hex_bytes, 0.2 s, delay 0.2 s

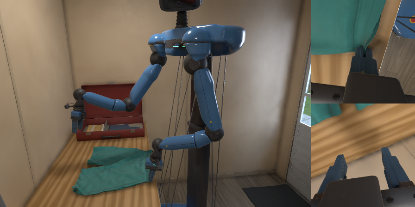R -505 497 1200, -15 98 -8, -12 -10 -99, 61. L -44 761 1049, -22 98 -3, 97 22 6, 3. Base. Camera 785, -1 27 96, 100 2 0

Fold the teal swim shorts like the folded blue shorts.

8008008008008008005B283579981980481A87CFF07DB7C387A
